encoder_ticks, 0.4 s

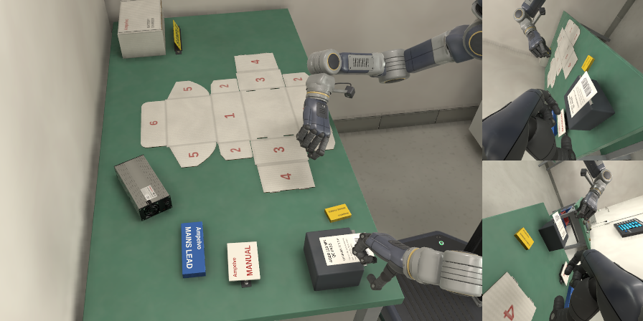R joints 54 50 -61 87 82 -71 -84, 555 -178 132, 50 12 -86, 0 99 13, 24, tips 16 20 107, 17 75 108, 6 43 74, -10 40 66, -21 39 60. L joints 57 57 -71 87 90 -64 -83, 557 181 132, 50 -12 -86, 0 99 -14, 24, tips 16 -19 107, 17 -74 107, 6 -44 74, -10 -40 66, -21 -39 60. Torso joints 567. Base. Camera 928 628 1019, -17 -67 -72, -97 26 -1
2658,2614,1359,3043,2980,1235,1098,24,16,20,107,17,75,108,6,43,74,-10,40,66,-21,39,60,2701,2695,1242,3038,3073,1323,1103,24,16,-19,107,17,-74,107,6,-44,74,-10,-40,66,-21,-39,60,567,0,0,2048

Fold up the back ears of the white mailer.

2658,2614,1360,3043,2980,1234,1098,24,16,20,107,17,75,108,6,43,74,-10,40,66,-21,39,60,2701,2695,1242,3039,3072,1323,1104,24,16,-19,107,17,-73,107,6,-44,74,-10,-41,66,-21,-39,59,567,32,-116,2028
